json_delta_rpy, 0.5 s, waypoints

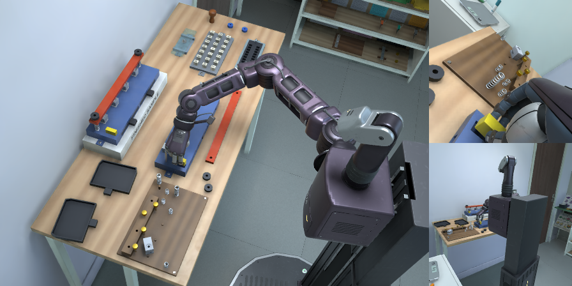R 499 -208 55, 0 0 -100, 20 98 0, 9, tips 13 28 104, 20 50 105, 5 49 105, -9 35 47, -18 35 43. Base. Camera 381 614 1284, 1 -59 -80, -99 -13 8

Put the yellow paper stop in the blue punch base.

{"arm": {"position": {"x": 0.5, "y": 0.2, "z": -5.9}, "rotation": {"roll": 0.7, "pitch": 0.3, "yaw": 3.1}, "grip": 0.00, "thumb": {"thumb_x": 2.2, "thumb_y": 19.1, "thumb_z": -7.4}, "index": {"index_x": -1.8, "index_y": -8.3, "index_z": -3.3}, "middle": {"middle_x": -0.3, "middle_y": -9.7, "middle_z": -4.8}, "ring": {"ring_x": -0.2, "ring_y": 0.1, "ring_z": -0.3}, "little": {"little_x": 0.4, "little_y": -0.4, "little_z": 0.0}}}
